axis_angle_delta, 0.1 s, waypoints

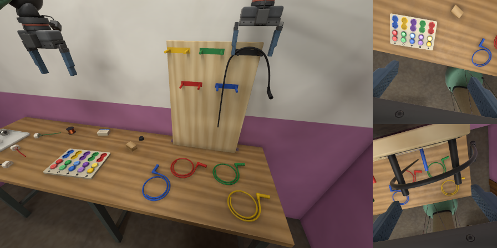R 735 -89 552, 0 0 -100, 0 -100 0, 110. L 577 568 494, 0 0 -100, 0 -100 0, 110. Camera 147 21 625, 81 16 -56, 20 -98 0

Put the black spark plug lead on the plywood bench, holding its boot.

stay
